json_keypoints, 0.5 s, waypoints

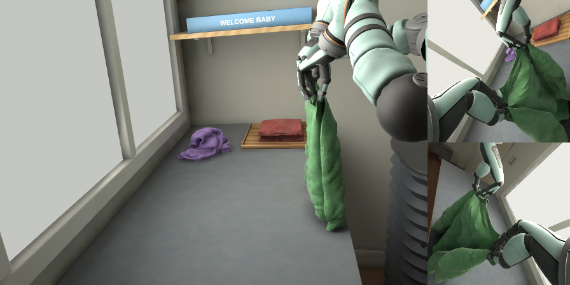R 399 -26 1095, -1 0 -100, 78 63 0, 0, tips 12 27 104, 17 37 103, 6 38 104. L 398 130 1090, 0 0 -100, -86 51 0, 0, tips 13 -26 104, 18 -38 104, 5 -39 105. Base. Camera 438 987 1290, 21 -92 -32, -98 -19 -9
{"right": {"points": [400.0, -26.5, 1215.1, 391.4, -32.5, 1095.2, 406.9, -19.8, 1095.1], "thumb": [12.3, 26.6, 103.8], "index": [17.2, 36.5, 103.5], "middle": [5.9, 38.0, 104.0]}, "left": {"points": [398.5, 129.9, 1210.5, 389.7, 135.3, 1090.5, 406.9, 125.1, 1090.4], "thumb": [12.7, -25.6, 104.4], "index": [18.3, -38.0, 104.1], "middle": [5.3, -38.6, 105.4]}, "base": [0.0, 0.0, 0.000]}

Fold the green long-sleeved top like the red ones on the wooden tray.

{"right": {"points": [441.1, -26.9, 1167.3, 433.2, -32.9, 1047.3, 448.5, -20.1, 1047.3], "thumb": [14.6, 46.5, 96.6], "index": [15.9, 25.4, 97.5], "middle": [4.4, 32.9, 101.4]}, "left": {"points": [438.4, 129.9, 1163.2, 429.9, 135.4, 1043.2, 446.8, 124.8, 1043.2], "thumb": [14.4, -47.0, 97.1], "index": [15.4, -25.7, 98.0], "middle": [4.1, -31.3, 101.4]}}
